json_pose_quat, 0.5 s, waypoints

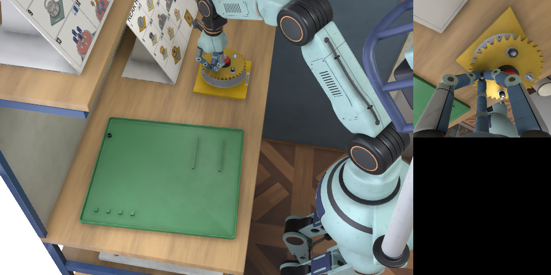R 460 -345 95, 0 0 -100, -95 -32 0, 8, tips 0 -12 146, 11 6 146, -11 6 146. Base. Camera 290 795 1255, 9 -59 -81, -98 -17 1
{"arm": {"position": [0.460, -0.345, 0.095], "rotation": [0.000, 0.813, -0.582, 0.001], "gripper": 0.008, "thumb": [0.000, -0.012, 0.146], "index": [0.011, 0.006, 0.146], "middle": [-0.011, 0.006, 0.146]}, "base": [0.000, 0.000, 0.000]}

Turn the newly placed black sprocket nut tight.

{"arm": {"position": [0.460, -0.345, 0.096], "rotation": [0.000, 0.761, -0.649, 0.001], "gripper": 0.000, "thumb": [0.000, -0.008, 0.144], "index": [0.005, 0.004, 0.143], "middle": [-0.006, 0.002, 0.144]}}
